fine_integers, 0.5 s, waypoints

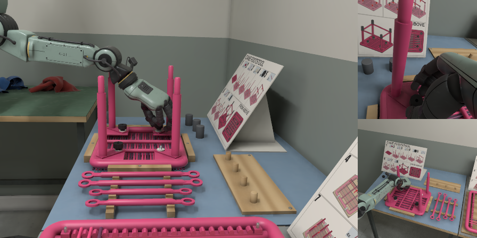R 591 108 59, 11 36 -93, 95 -30 0, 34, tips 19 29 149, 31 82 150, 8 82 150, -13 49 80. Base. Camera 834 -947 372, -16 95 -27, 98 18 3
59146,10785,5873,-23173,-17060,-4532,3360,1897,2945,14867,3086,8206,15006,782,8223,15006,-1327,4859,7972,0,0,0

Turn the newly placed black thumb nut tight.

62521,10484,5865,-23173,-17065,-4531,3133,2016,3223,14845,3086,8198,15007,781,8294,15011,-1325,4860,7984,1,0,4
